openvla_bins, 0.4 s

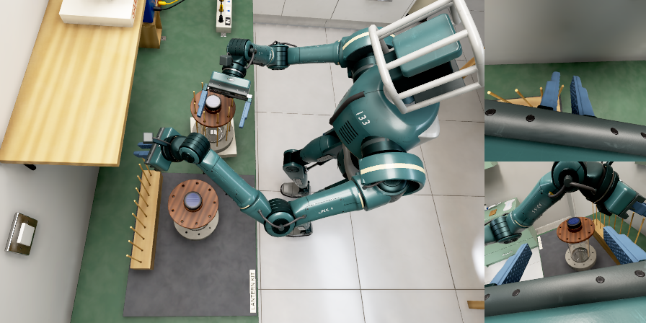R -60 -121 879, -26 96 -13, -97 -26 2, 110. L -287 -33 893, -82 0 57, 28 -87 40, 18. Base. Camera 1972, 9 -39 -92

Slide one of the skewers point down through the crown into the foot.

128 128 128 128 128 128 255 123 135 147 130 127 130 41 128 128 128
